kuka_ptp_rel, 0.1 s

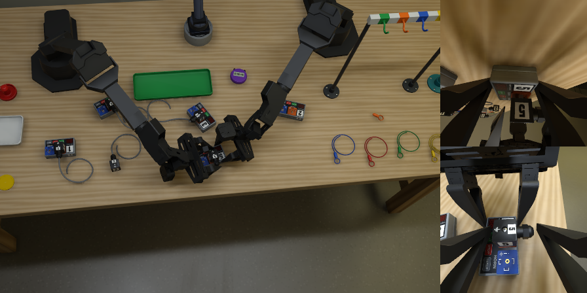R joints 32 46 63 52 61 88, 496 -39 54, -12 73 -68, 98 18 2, 63. L joints 43 44 70 36 39 -60, 469 -12 26, 11 -62 -78, 98 18 0, 54. Camera 1023 -213 1412, -38 14 -92, 19 98 7

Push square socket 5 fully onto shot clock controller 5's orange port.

R: PTP_REL {A1 0.00, A2 -0.01, A3 -0.16, A4 -0.12, A5 0.26, A6 0.35}
L: GRIP(49.6)
